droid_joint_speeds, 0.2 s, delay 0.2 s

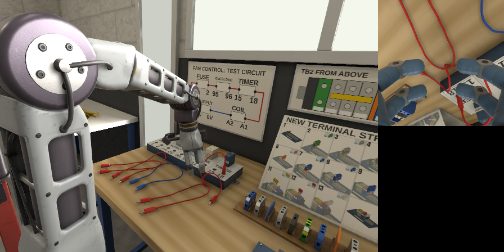R joints -12 -5 116 -9 63 -34, 708 49 894, 15 -11 -98, 64 76 2, 37, tips 18 -27 131, 18 26 131, -18 27 131, -18 -27 130. Torso joints 128. Base. Camera 247 -312 1246, 72 62 -32, 66 -75 5

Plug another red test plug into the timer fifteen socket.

[0.30, 0.20, -0.05, 0.51, 0.80, -0.77, 0.71, 0.000, 0.000, 0.000, 0.000, 0.000, 0.000, 0.000, 0.000, 0.000, 0.000, 0.000, 0.000, 0.000, 0.000, 0.000, 0.00]
